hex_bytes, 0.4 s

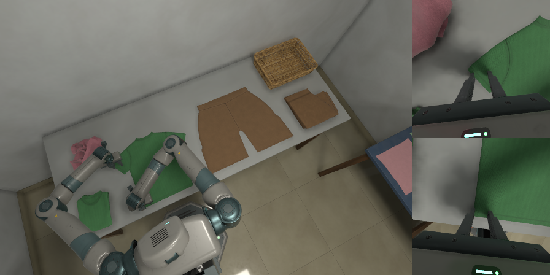R -326 1496 97, 0 100 0, 90 0 43, 38. L -525 1495 335, 0 100 0, 91 0 42, 38. Base. Camera 1519, 3 94 33, 100 -3 0

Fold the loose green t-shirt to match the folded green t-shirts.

7FF800852800800800B3D7F77FB858800800800B37800800800
